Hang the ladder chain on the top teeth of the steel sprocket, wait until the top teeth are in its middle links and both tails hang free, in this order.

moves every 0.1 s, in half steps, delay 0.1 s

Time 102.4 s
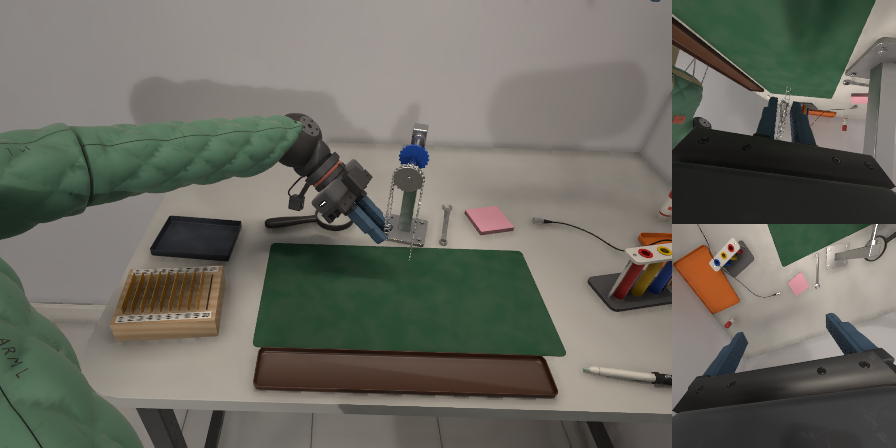C539 R600538431500600500402500518110e651503314 L524625396571562467543500590019e408558319

L512470497498464494500
L513470498498464494500
L511472498498466494500
L511478498498472497500
L508482497499480498500
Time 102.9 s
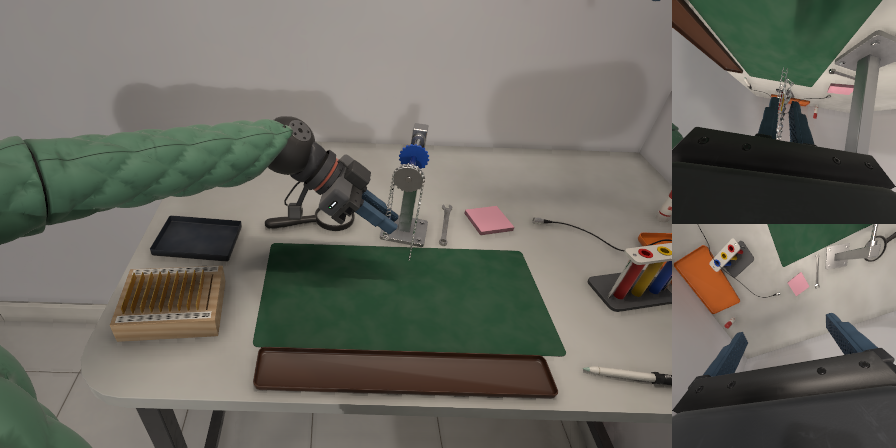C539 R600538430500600500402500518110e651503314 L527619396581558489514500599016e401558310

L506486498501488497500
hold
L501496497500498500500
hold
L502498496500500500495
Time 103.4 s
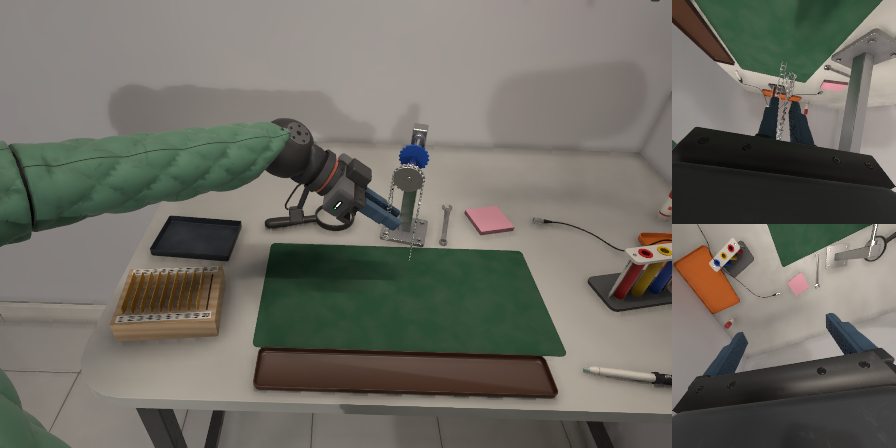C539 R600538430500600500402500518110e650503314 L528617396582557495506500600016e399558307

hold
L501496497
hold
L502496499500498500497
hold
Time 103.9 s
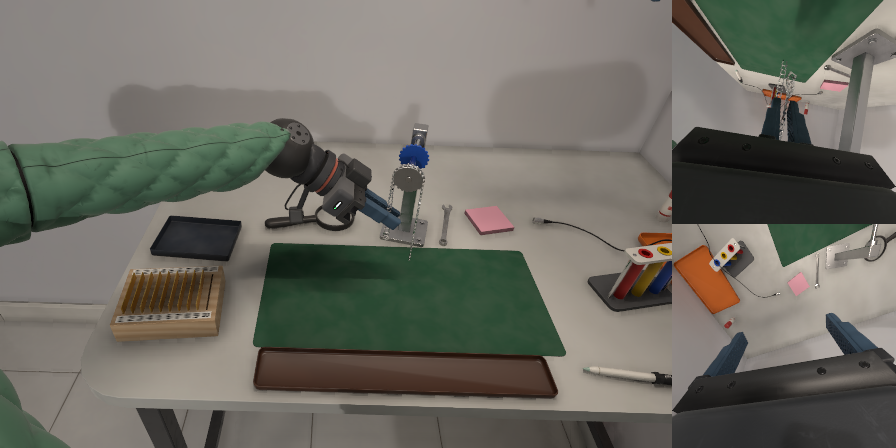C539 R600538430500600500402500518110e650503314 L528617396582557495506500600006e399558307

hold
hold
hold
hold
hold
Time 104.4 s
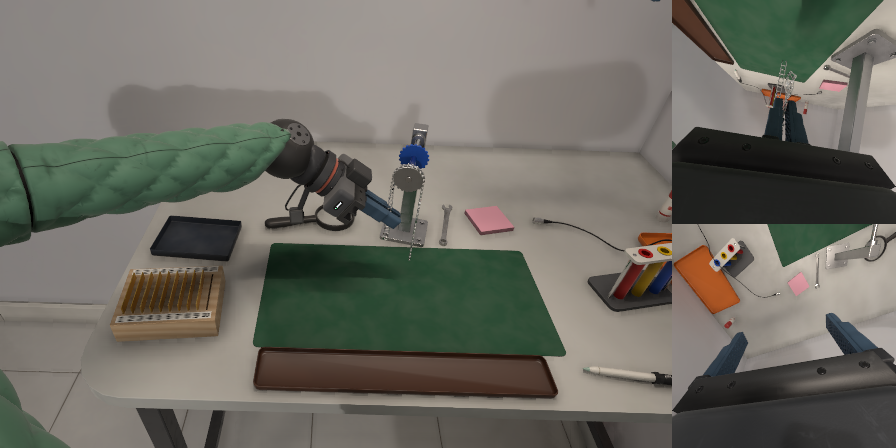C539 R600538430500600500402500518110e650503314 L528617396582557495505501600006e399558307

hold
hold
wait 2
L501500497
L501506497
L501508497
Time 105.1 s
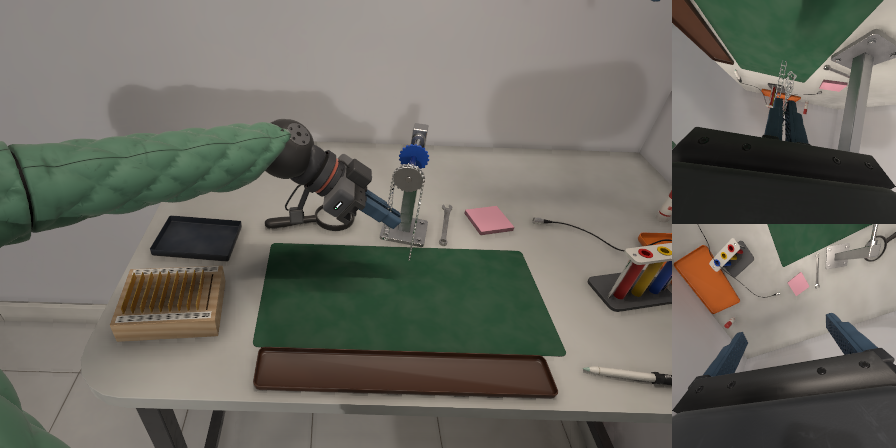C539 R600538430500600500402500518110e650503314 L528617396582557495505500600006e399558307

L501508497
L502508496
L502508496
L501508497
L501508497
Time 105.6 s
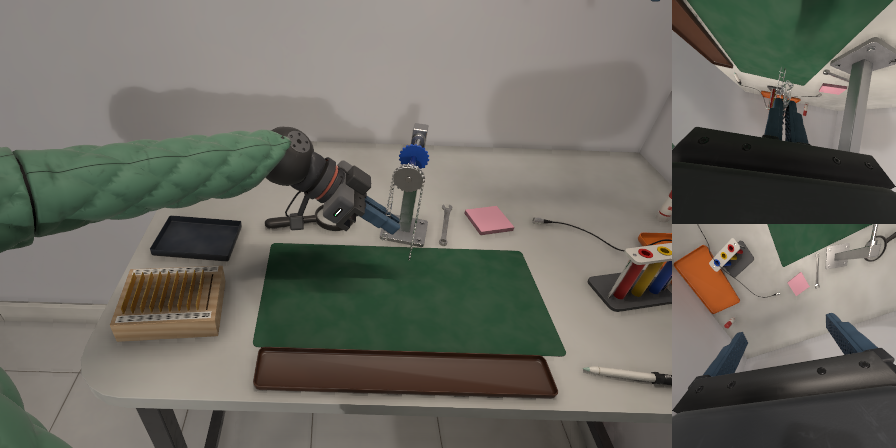C539 R600538430500600500402500518110e650503314 L528621396582557495505501600006e399559307

L501510497
L501510497
hold
hold
L503498498
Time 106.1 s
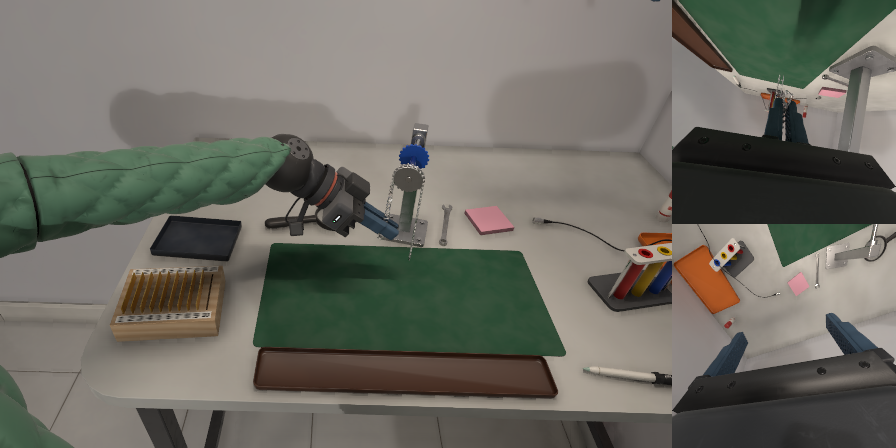C539 R600538430500600500402500518110e650503314 L527623396582557495505501600006e399560307

hold
hold
L501496497
L501496497501500502503
hold
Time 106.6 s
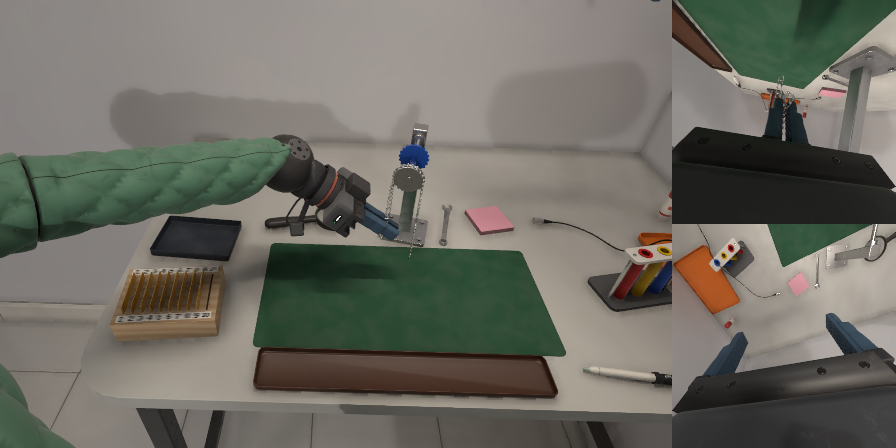C539 R600538430500600500402500518110e650503314 L528624396582557495505501600006e399560308

hold
L501502497
L501506497
L501508497
L502508499
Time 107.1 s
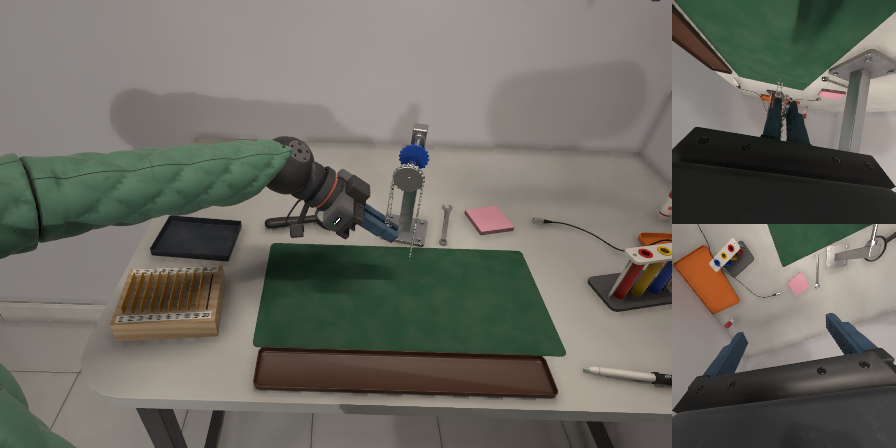C539 R600538430500600500402500518110e650503314 L528625396582557495505500600008e399560308

L502508499
L502508496
L502508496
L501510497
L501496497
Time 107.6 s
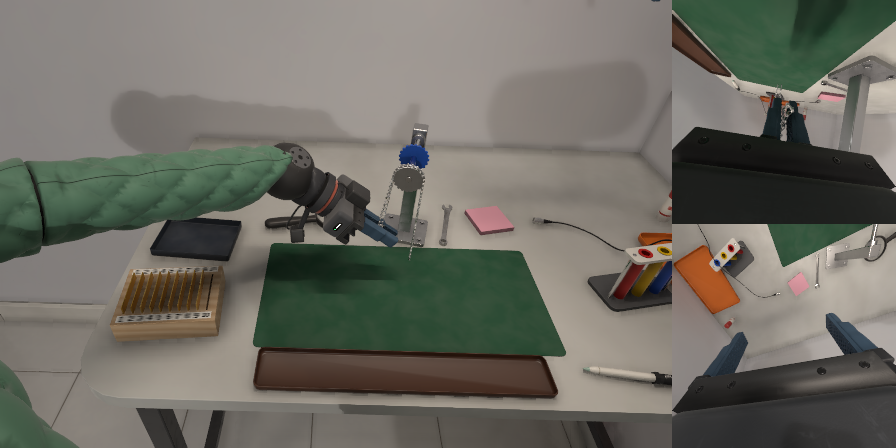C539 R600538430500600500402500518110e650503314 L528627396582557496505500600009e400561308

hold
hold
hold
hold
hold
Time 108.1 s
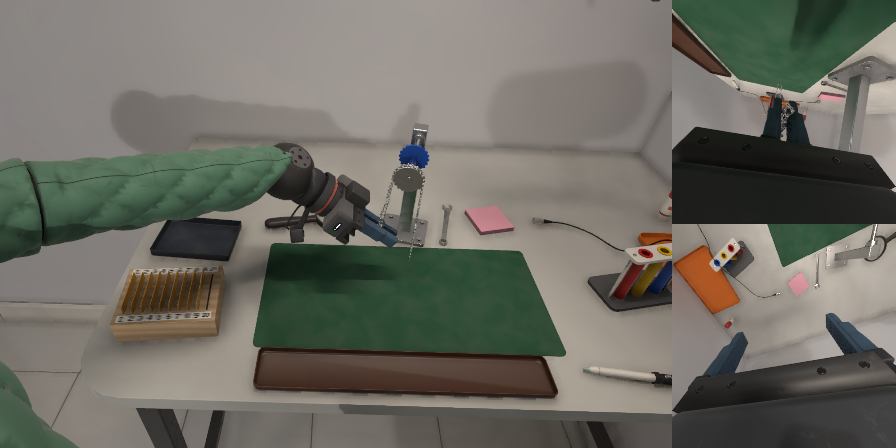C539 R600538430500600500402500518110e650503314 L528627396582557495505500600008e400561308

hold
L502494499500496500500
L503494501501490497500
L503494501502480496500
L504494502502472496500
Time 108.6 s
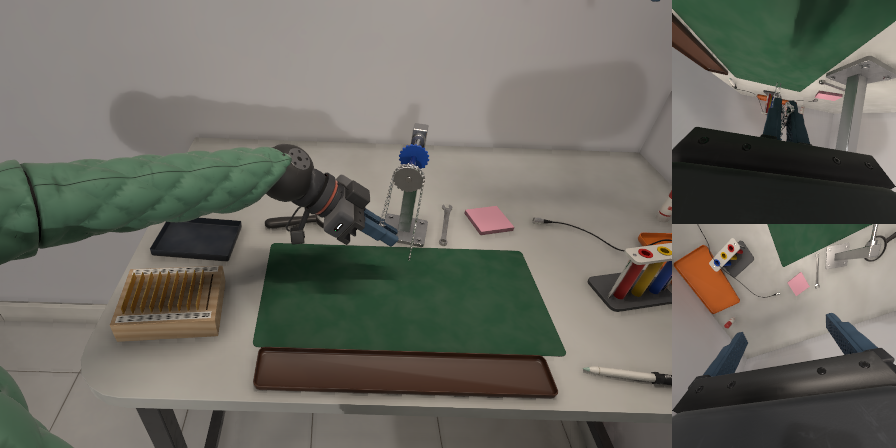C539 R600538430500600500402500518110e650503314 L528627396583556500500500600009e399561307

L504492502502468496500
L503494505502464496500
R502498496 L503494505502464496500
L503492505502464496500
L502492503502464496500
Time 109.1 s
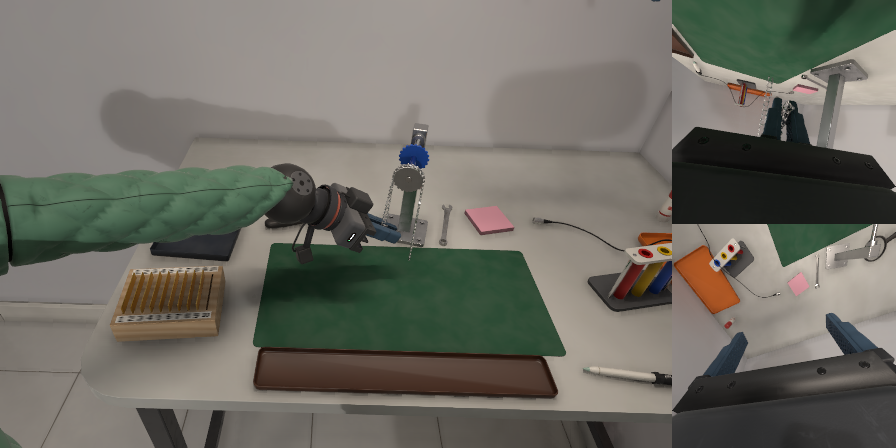C539 R600538430500600500402500518110e651503314 L528626398581553525471499596008e396559302

L502492503501464494500
L504492502503464493500
L502494503504464495500
L502492503502466496500
L501494502501468497500e585388531
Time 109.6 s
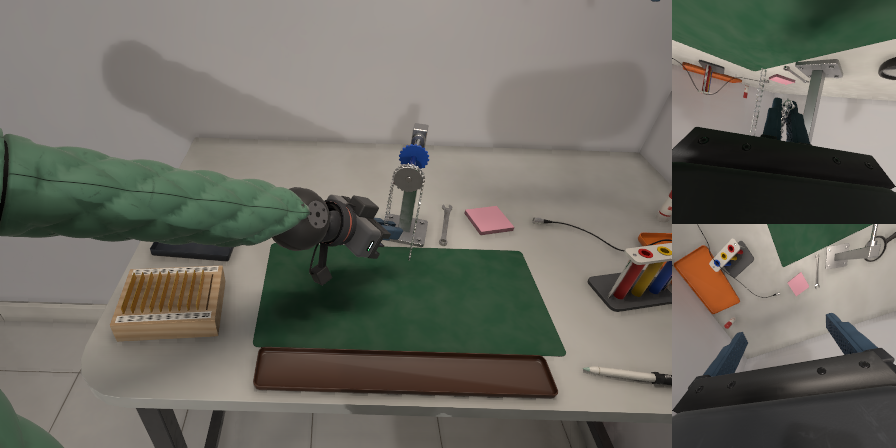C539 R600538430500600500402500518110e651503314 L528625400571548551442499582008e403538301

R502498496 L498496501501474497500
L498494501502482499512
L499496498
hold
hold
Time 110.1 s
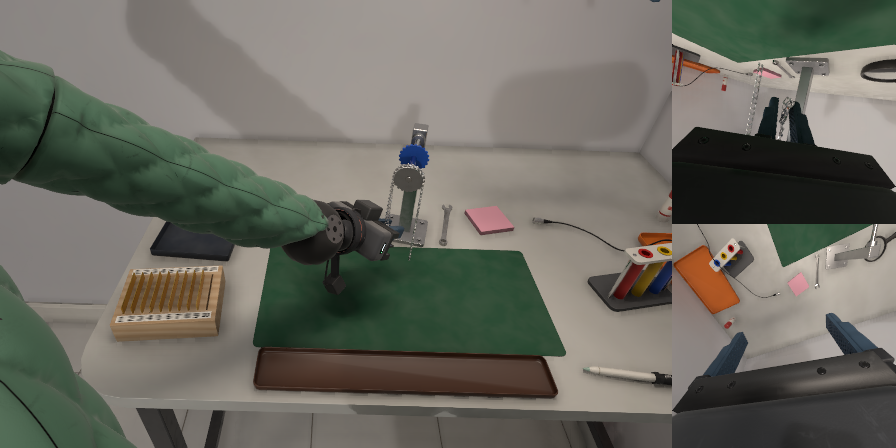C539 R600538430500600500402500518110e650503314 L528625400563547562430500571020e418518304

R502496496 L502498496
L497506492
L491516487
R502498496 L487520484
L490518485
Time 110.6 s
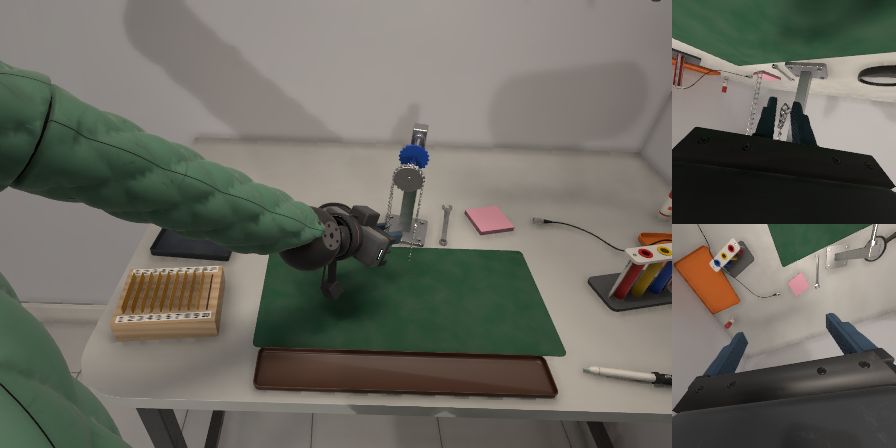C539 R600538430500600500402500518110e650503314 L526627399563547562430500571020e417519304

L495510489
hold
hold
hold
L501492497500500500497
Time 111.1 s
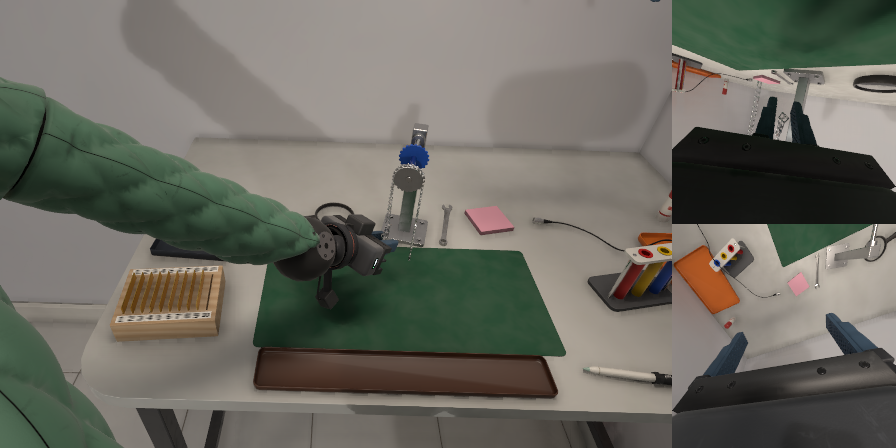C539 R600538430500600500402500518110e650503314 L525630398563547562430500571020e415521304

L499490498500500500496
L500490500
L502494499500500500497
hold
L501496497500500500497
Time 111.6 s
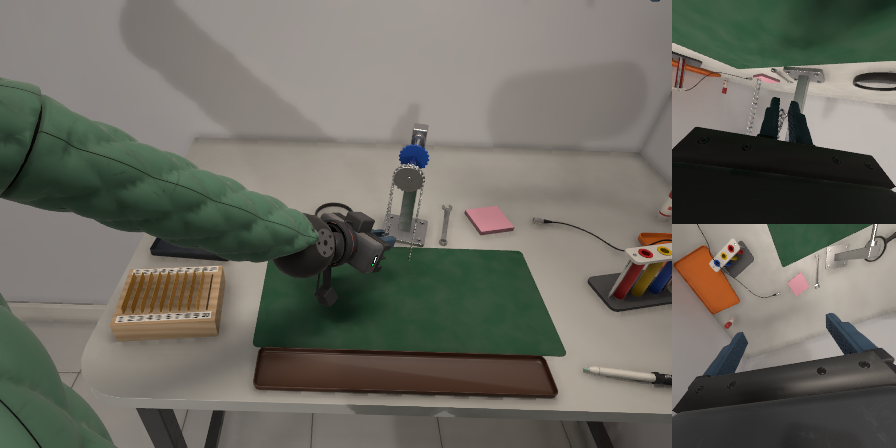C539 R600538430500600500402500518110e650503314 L525629398563547562430500571013e415520303

L501496497
L502496496
L509494492
L513490487
L518478481
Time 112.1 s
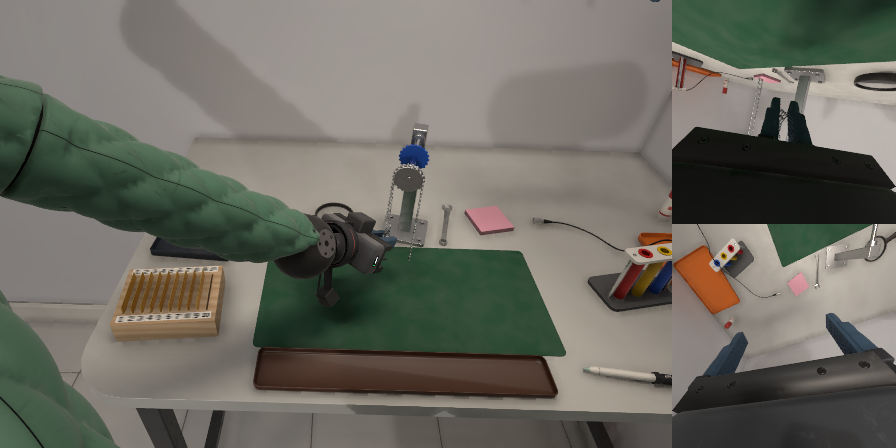C539 R600538430500600500402500518110e650503314 L526628397563547562430501571012e415520303

L521468477
L517468482
L510478489
L504486495
hold
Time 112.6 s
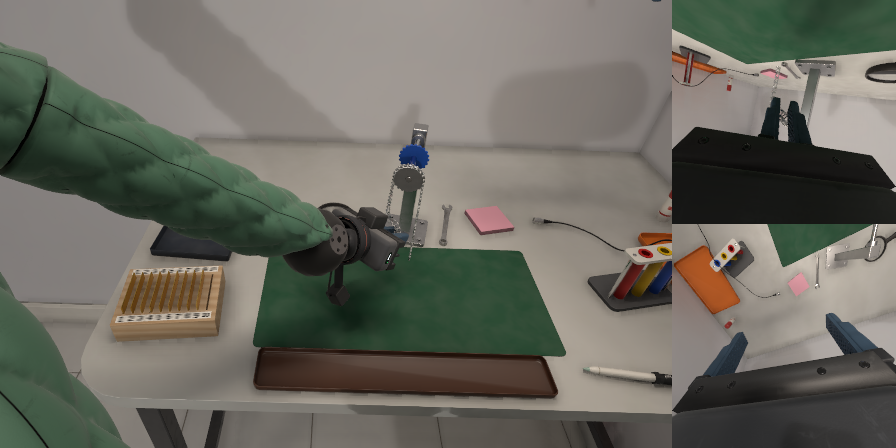C539 R600538430500600500402500518110e650503314 L529623393563547562430500571012e419513301

hold
hold
hold
hold
hold
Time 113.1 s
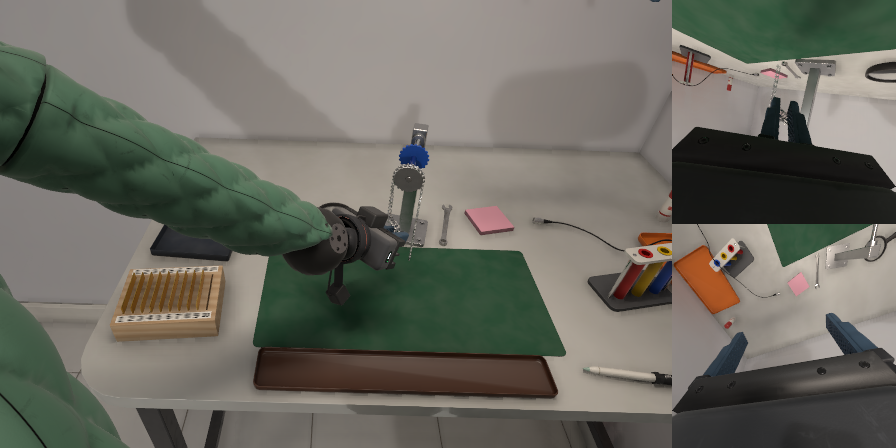C539 R600538430500600500402500518110e650503314 L529623394563547562430501571012e419512301

hold
hold
hold
hold
hold
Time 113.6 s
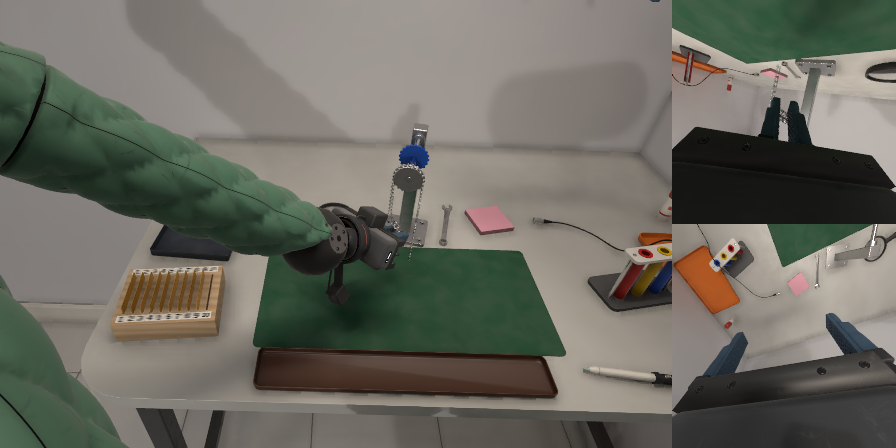C539 R600538430500600500402500518110e650504314 L529623394563547562430501571012e419513301

L503496498501500502497
hold
hold
hold
hold
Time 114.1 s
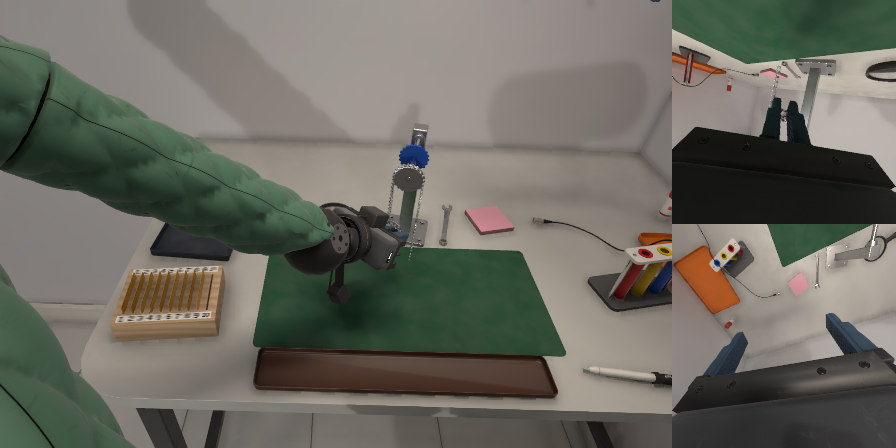C539 R600538430500600500402500518110e650503314 L529623394563547562430500571010e420512301

L501496497
hold
hold
L502486496
L502476496
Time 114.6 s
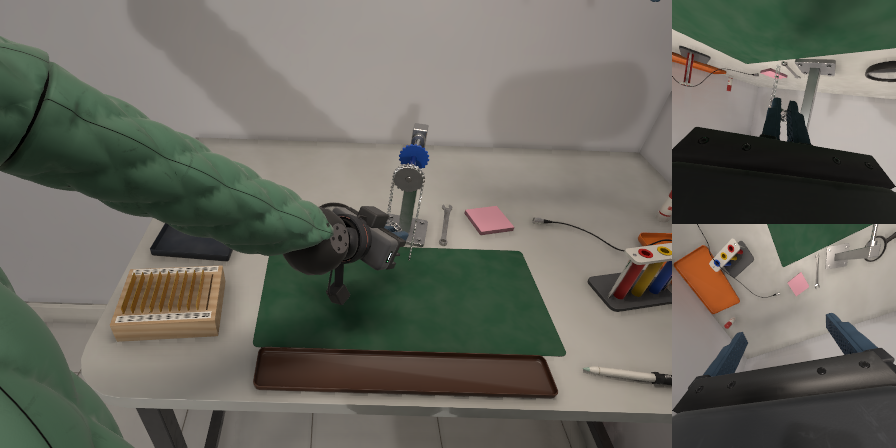C539 R600538430500600500402500518110e650503314 L529623394563547562430500571010e420512301

L504468495
L504472495e493506500
L502496496e492520513
L500522500e493534529
L491542508e488548537
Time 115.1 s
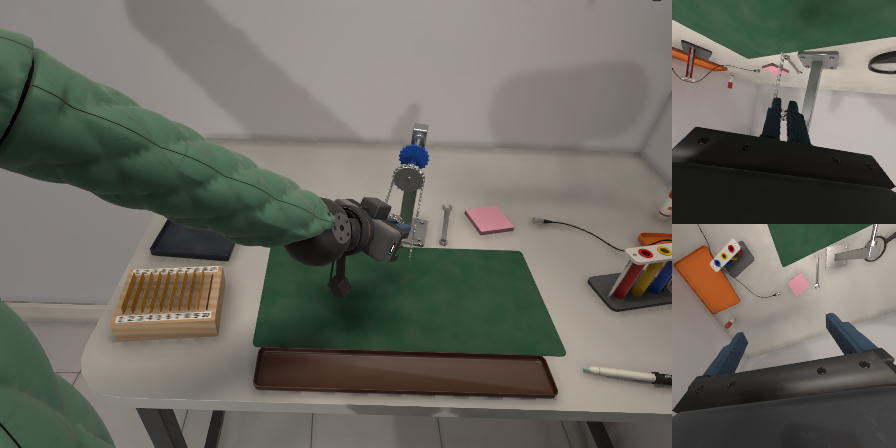C539 R600538430500600500402500518110e650503314 L529619393563547562430500571010e419510298

L484546515e481558536
L482534517e479552526
L486514512e485540517
L493500504e490526511
Le498518511
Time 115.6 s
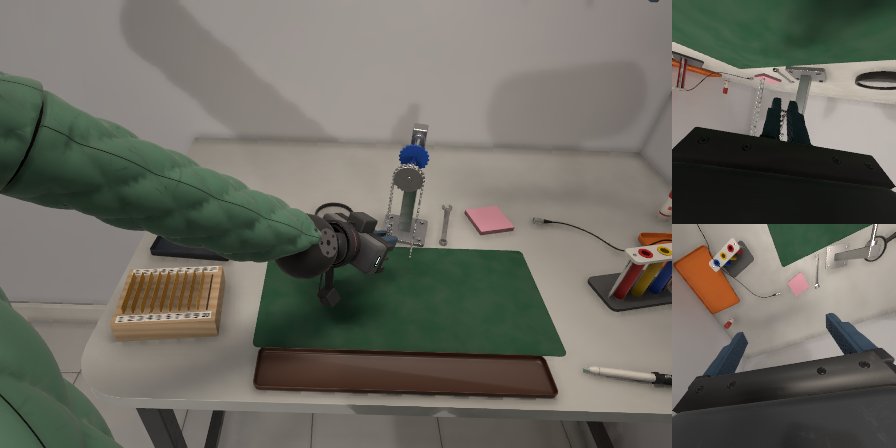C539 R600538430500600500402500518110e650503314 L525628397563547562430500571010e416519303

hold
hold
hold
hold
R502496496
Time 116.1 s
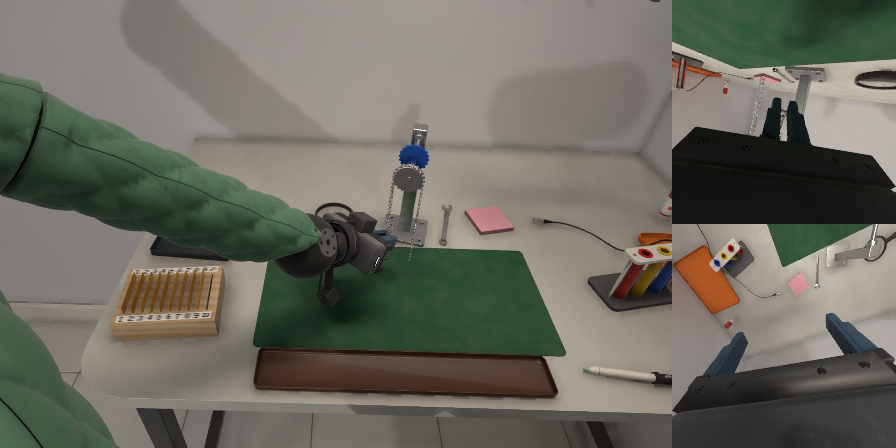C539 R600538430500600500402500518110e650504314 L526628397563547562430500571010e415519303

hold
hold
L502496499
hold
L502496496499500498500
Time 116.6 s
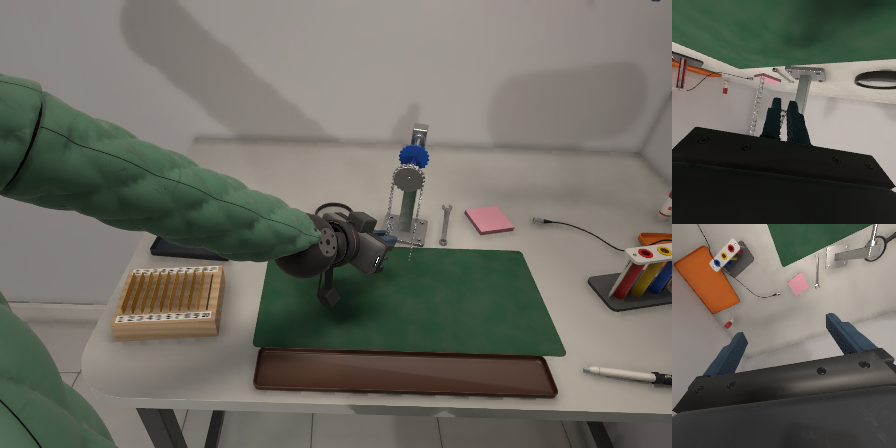C539 R600538430500600500402500518110e650504314 L526628397563547562430500571010e415519303

L504494492496500493500
L508492490491500489500
L510490486482502483500e460558497
L514486481476502478500e447578492
L513484480471502474500e434604486
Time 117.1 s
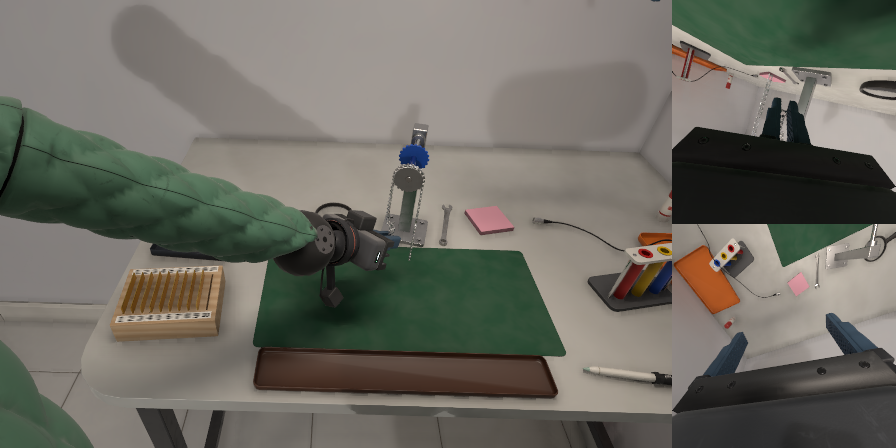C539 R600538430500600500402500518110e650504314 L527627395567547557431513571010e410525301

L513480480470504472500
L511478483470504472500
L509476485470502472500e445628486
L511474483472502473500e453624487
L509474485472504473500e462616489
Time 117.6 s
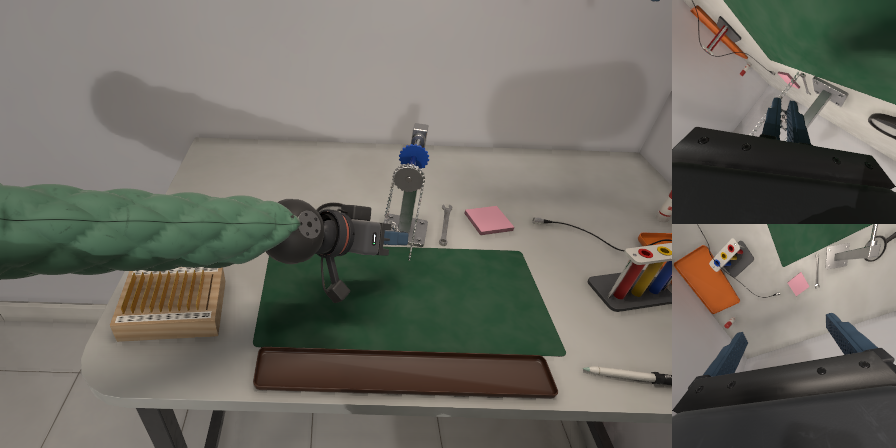C539 R600538430500600500402500518110e650504314 L530623391579542544439548564010e395549295

L507472486472504473500e475598495
L506470487470502472500e480586494
L504470488470502472500e486570497
L503472491472504473500e495552503
L504472492476502475500e499540506
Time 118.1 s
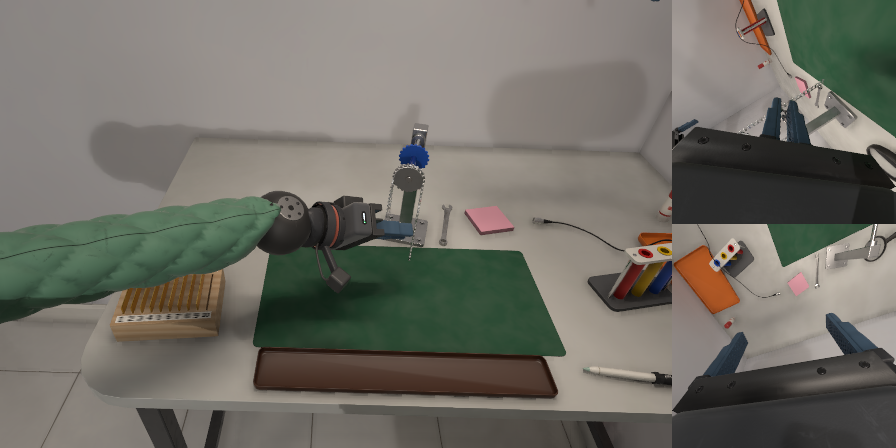C539 R600538430500600500402500518110e651503314 L531616389589532532456576548010e388570291

L504476492479502483500e500538507
L502482492486500490500
L502488492492500496500
L503490493496500498500
hold
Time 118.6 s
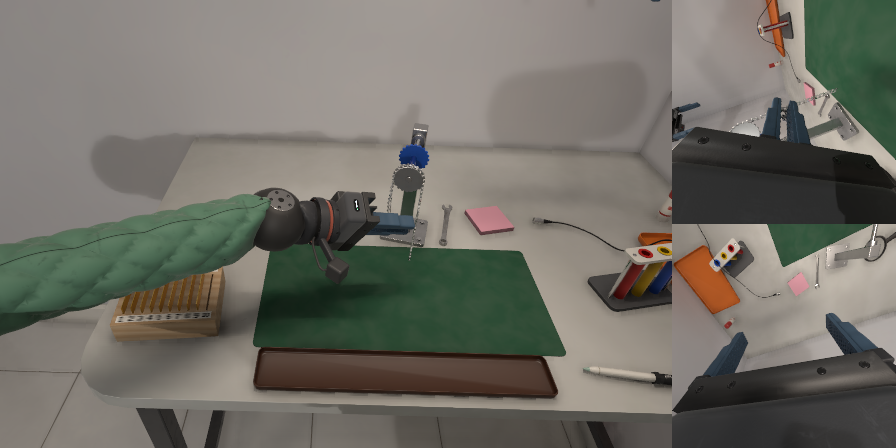C539 R600538430500600500402500518110e651503314 L531612388593525528465586538010e387577290

hold
hold
hold
hold
L502502499504500502500
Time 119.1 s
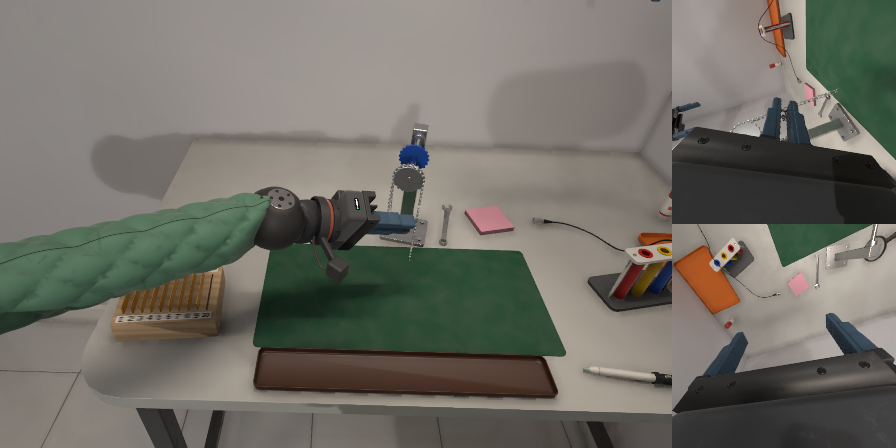C539 R600538430500600500402500518110e651503314 L531612388593525527466586537010e387577290

L502508499511500505500
L500516500518500512500
L500520500522500519500
L500524500525498524500
L498528501528498525500
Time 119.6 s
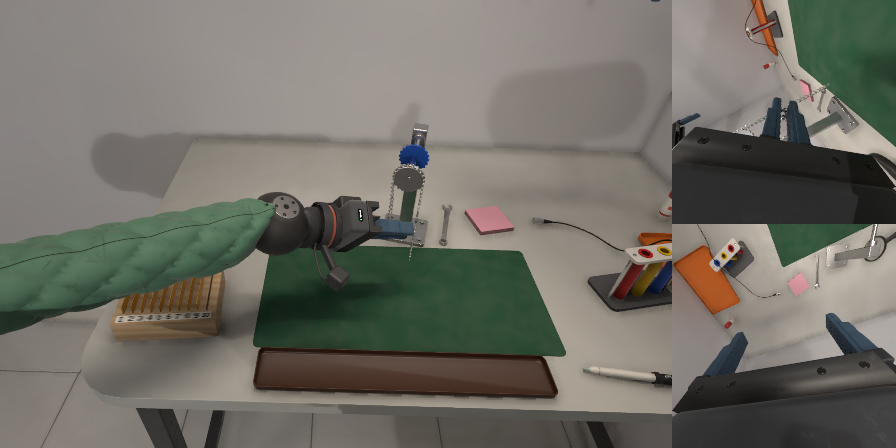C539 R600538430500600500402500518110e651503314 L531617388590530531458577548010e387576291

L496528505529498526500
L496528508529498526500
L495524511529498526500
L492522513528498527500
L493516514528498527500
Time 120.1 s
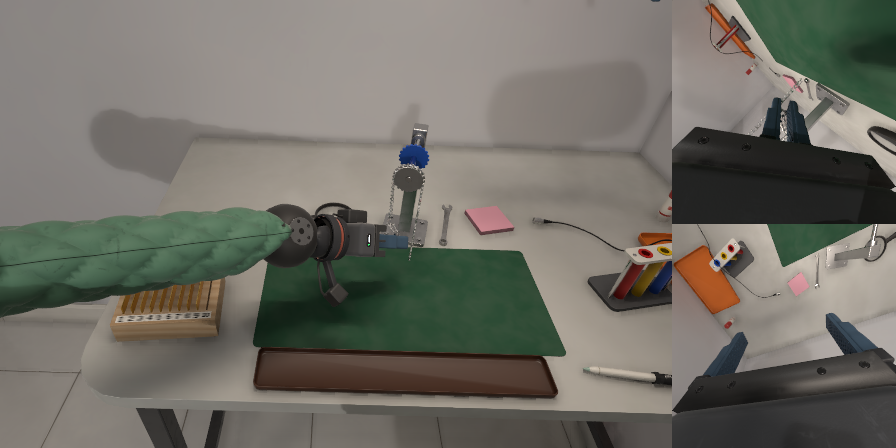C539 R600538430500600500402500518110e651503314 L530625391582540542442551564010e390565293

L493512514529498526500
L493508514529498526500
L492504513528498527500e588366543
L493502512528496527500e601368544
L494502509525496524500e602388543
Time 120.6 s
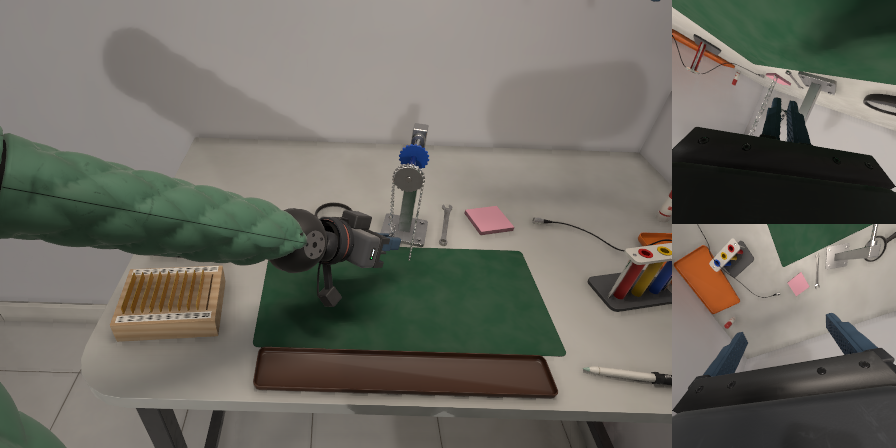C539 R600538430500600500402500518110e651503314 L527628395571546554433518572010e405533300

L496500508519498518500e581426536
L496498505513500513500
hold
hold
L502498496
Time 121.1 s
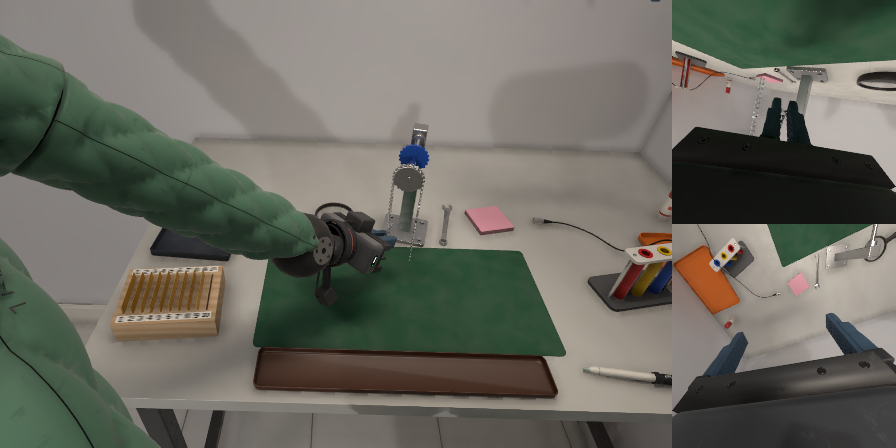C539 R600538430500600500402500518110e650503314 L525628397565546560431501573010e421513304

L503498498501500502500
hold
hold
L502498496
hold
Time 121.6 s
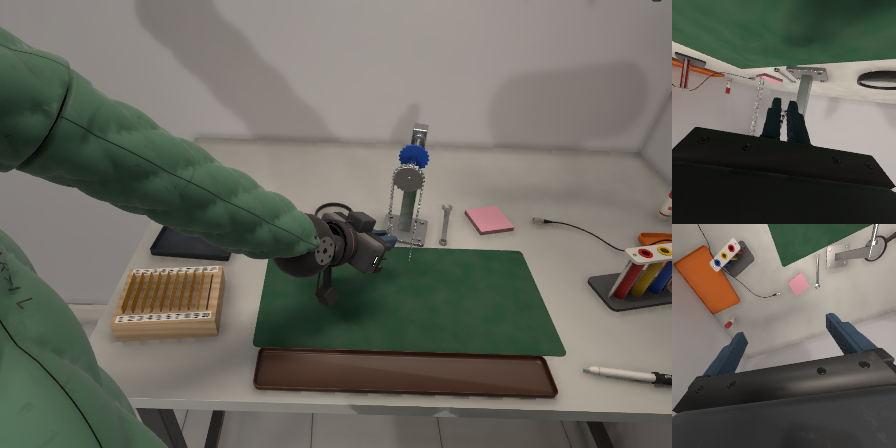C539 R601538430500600500402500518110e650503314 L526628397564546561431500573010e423512305

hold
L502498496495500496500
L501496497490500492500
L496496498483500485500
L494494499479500478500
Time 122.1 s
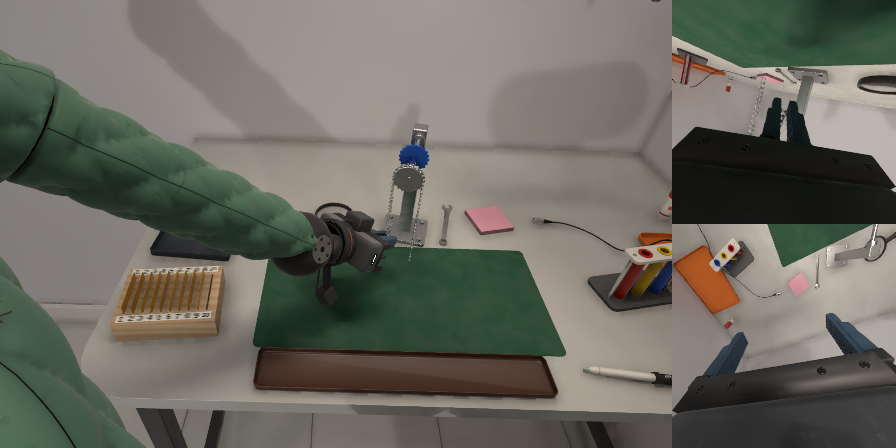C539 R600538430500600500402500518110e650504314 L526628397566547559431506572010e419515304

L492494498476500475500
L493492497476500475500
L494492499477500477500
L496490498480500480500
L493490497480500480500
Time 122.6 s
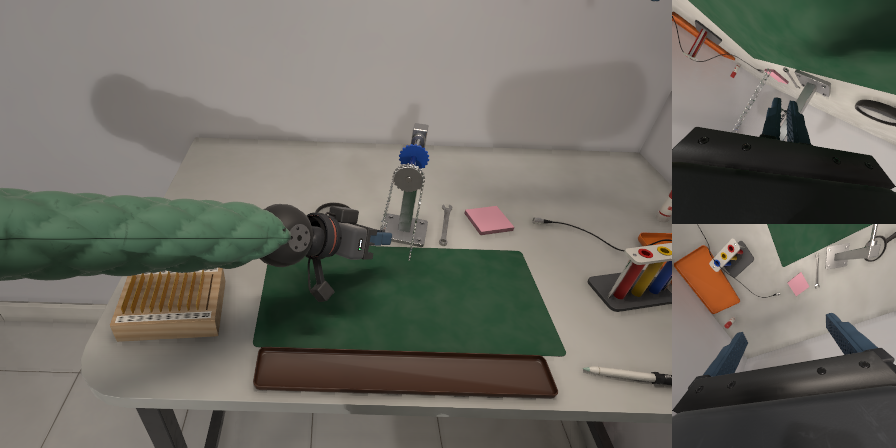C539 R600538430500600500402500518110e650503314 L524628398576543549436535568010e395550296

R505498497 L492490496477500477500e467616483
L492490496477500477500e482582490
L497490495482500480500e492550498
L498492497490500488500e498530504
R502496496
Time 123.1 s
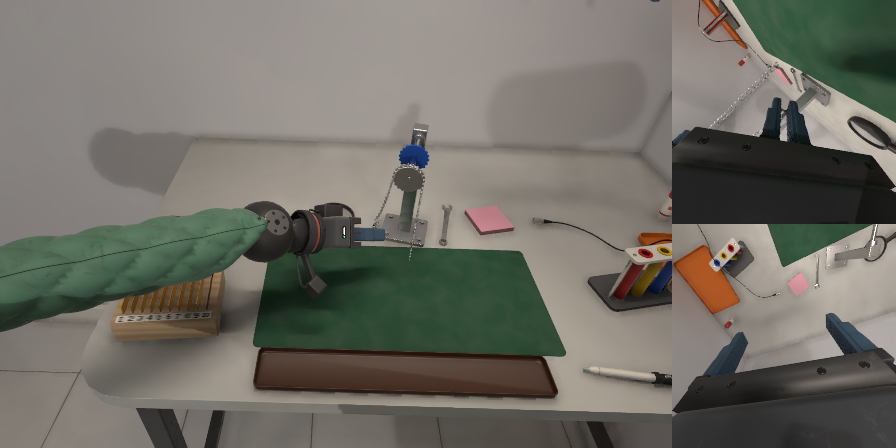C539 R600538430500600500402500518110e651504314 L521626398583537542444558559010e387573290

L502494496499500498500
hold
hold
L502496496
hold
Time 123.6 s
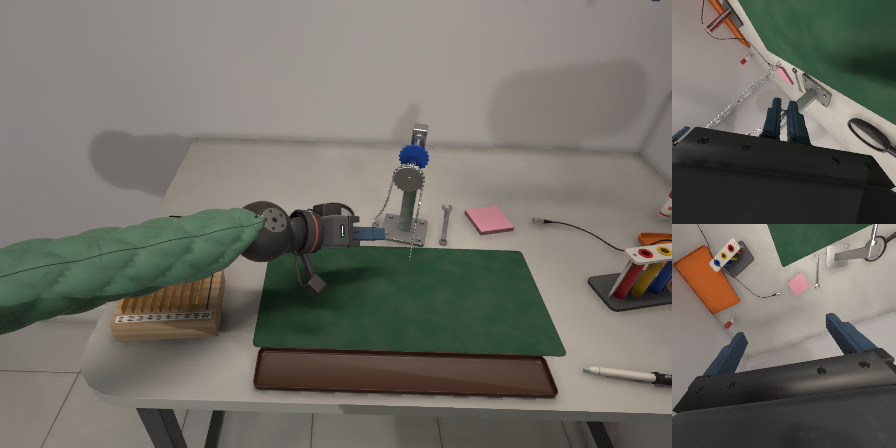C539 R600538430500600500402500518110e651503314 L521626398583536542445559559010e387574290

L504496495
L504494495
hold
hold
R502498496
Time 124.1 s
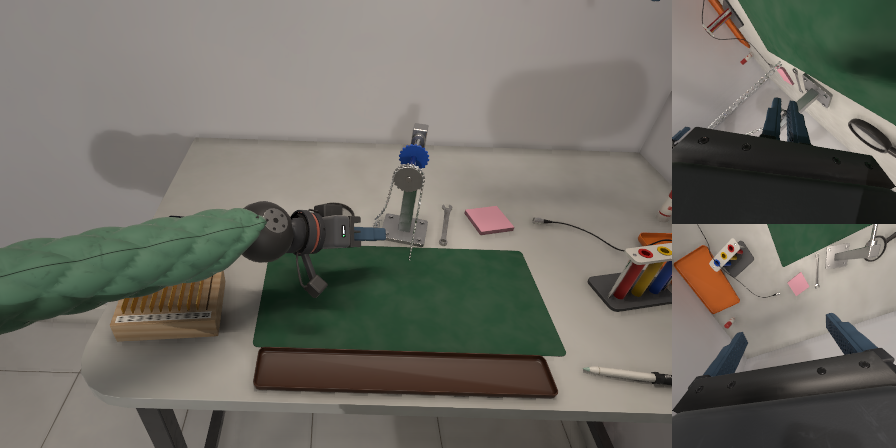C539 R600538430500600500402500518110e651503314 L522626397583536542445559559010e387574290

hold
L502498496
hold
L501498497
L501498497
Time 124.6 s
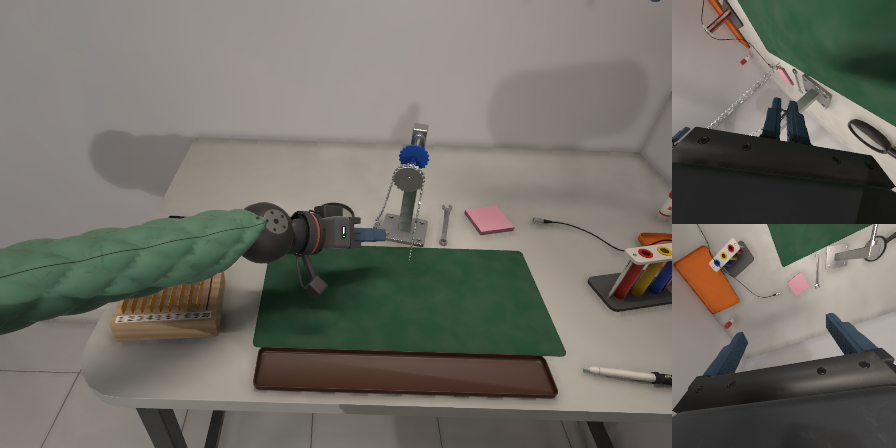C539 R600538430500600500402500518110e651503314 L522626397583536542445559559010e387574290

L499498496
L499500496
hold
hold
L501502497
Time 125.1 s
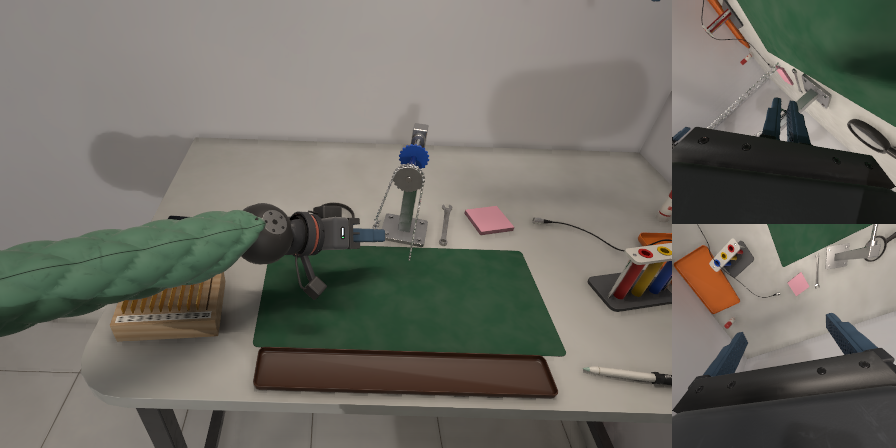C539 R600538430500600500402500518110e651503314 L521627397583536542445559559010e387575290

hold
L501504497498500501500
L502496496500500500500
hold
hold
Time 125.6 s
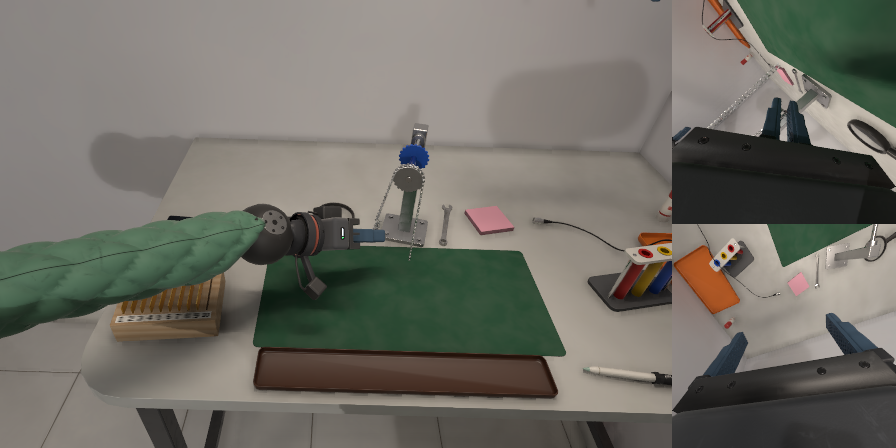C539 R600538430500600500402500518110e651503315 L521627397584535542445559559010e387575290

hold
hold
hold
hold
hold
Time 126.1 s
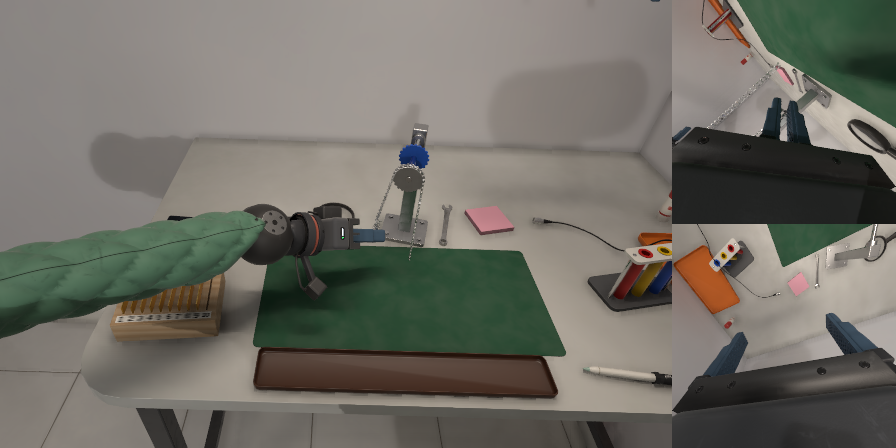C539 R600538430500600500402500518110e651503314 L521627397584536542445559559010e387575290

hold
L503496498502500506500
L505498497505498511500
L508498497507498514500
L509498496509498518500e521444525
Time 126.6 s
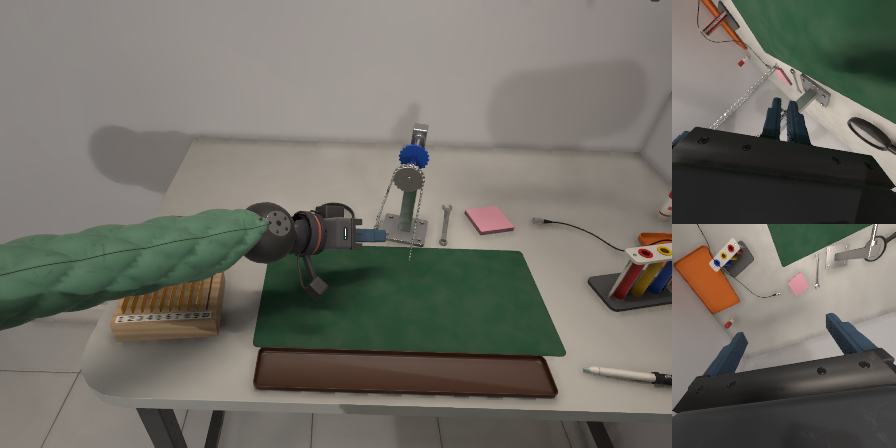C539 R600538430500600500402500518110e651503314 L522627397582538543442555560010e387572291

L509498496510496519500e528424527
L511498495513496520500e541396533
L511496495514496522500
L509496496513496523500
L508496497513496523500
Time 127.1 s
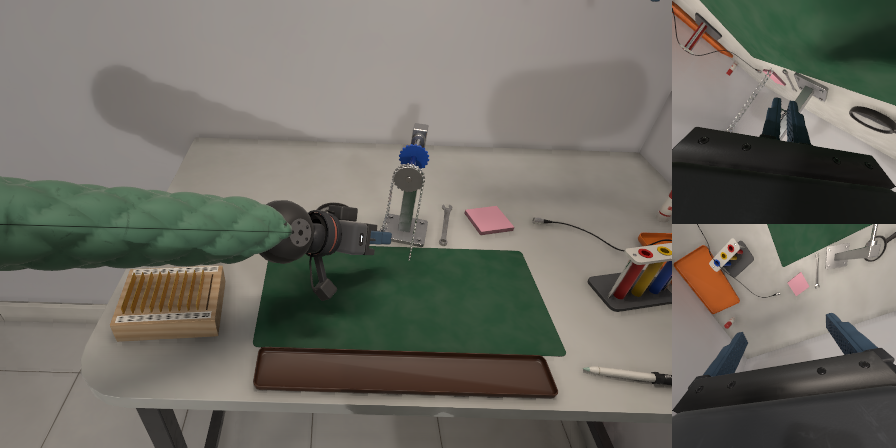C539 R600538430500600500402500518110e651503314 L524627397573547550432538563010e396546296

L509500496514496525500e608364544
L506500498513496523500e610384543
L506498498509496518500
L503496498508498512524
hold
